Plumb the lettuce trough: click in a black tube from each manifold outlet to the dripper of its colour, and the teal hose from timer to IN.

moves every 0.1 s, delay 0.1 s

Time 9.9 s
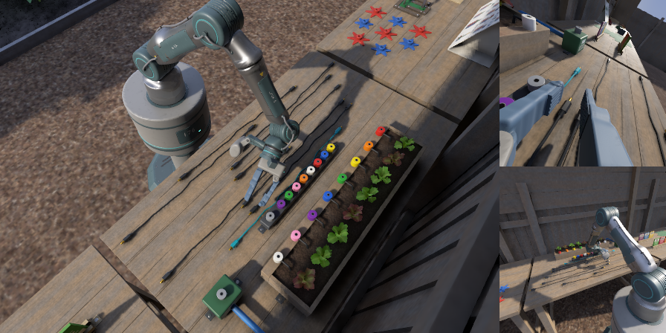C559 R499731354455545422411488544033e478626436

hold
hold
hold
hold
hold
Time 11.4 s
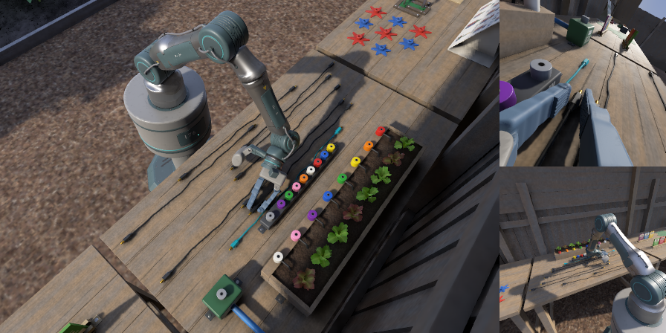C559 R500740351456544422411489544022e481635433

R499503500501499500488
hold
R497502501501500500500
hold
R497502501501500500495
hold
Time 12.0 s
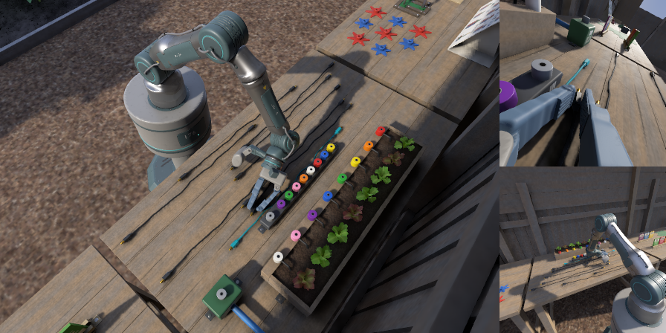C559 R500741351457545422410489543014e481635433

hold
R502491506503504499500
R506480510506507498500
R508476510509510497500
R507480508511513495500
R507484506511515494500
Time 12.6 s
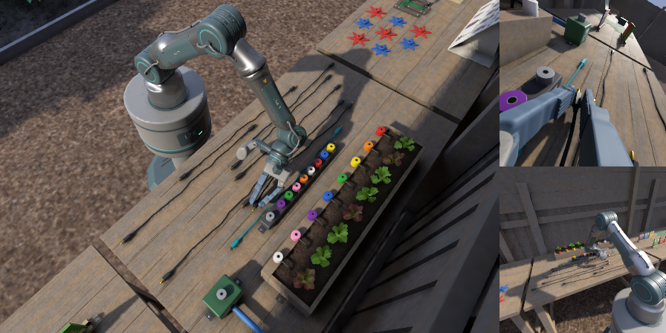C559 R503735354451552430414487550014e480631435

R508485506511515493500
R508485507510514492500
R509485508510514492500
R509486508509514492500
R509487507509514491500
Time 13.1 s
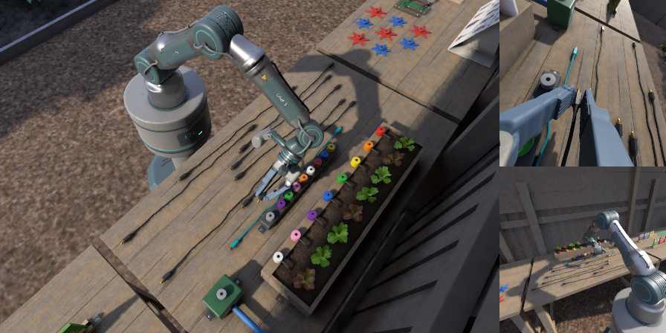C559 R508727358443570457429485569014e478631433

R510488507508515490500
R510488507508515490500
R510489507507514490500
R511489508506514489500
R511489508506515488500
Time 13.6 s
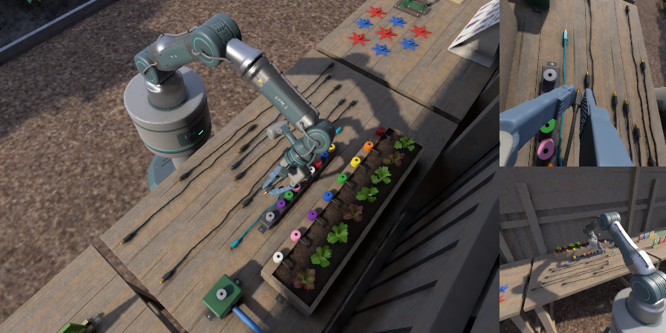C559 R514721362449584483447484583014e476633428

R511490507505515488500
R511491507504515488500
R511492507504515488500
R511493506503514488500
R512494506502514487500
